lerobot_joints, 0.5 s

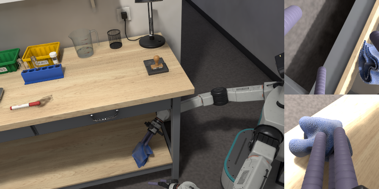R joints 73 -11 100 39 101 44 -129, 730 341 365, 17 84 -52, 51 38 77, 16. L joints 5 92 127 115 -40 37 -142, 544 504 222, 84 7 -53, 48 32 81, 114. Torso joints 184. Camera 97 1112 1605, 48 -61 -64, -83 -56 -9
{"right_j1.pos": 72.9, "right_j2.pos": -11.0, "right_j3.pos": 99.5, "right_j4.pos": 39.0, "right_j5.pos": 100.7, "right_j6.pos": 43.8, "right_j7.pos": -128.6, "right_grip.pos": 14, "left_j1.pos": 5.3, "left_j2.pos": 91.9, "left_j3.pos": 126.9, "left_j4.pos": 115.1, "left_j5.pos": -40.5, "left_j6.pos": 37.4, "left_j7.pos": -141.8, "left_grip.pos": 98, "t1.pos": 184.0}

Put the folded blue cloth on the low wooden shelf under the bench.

{"right_j1.pos": 73.4, "right_j2.pos": -3.6, "right_j3.pos": 97.2, "right_j4.pos": 45.2, "right_j5.pos": 99.5, "right_j6.pos": 42.5, "right_j7.pos": -129.5, "right_grip.pos": 7, "left_j1.pos": 5.3, "left_j2.pos": 91.9, "left_j3.pos": 126.9, "left_j4.pos": 115.1, "left_j5.pos": -40.5, "left_j6.pos": 37.4, "left_j7.pos": -141.8, "left_grip.pos": 98, "t1.pos": 183.6}
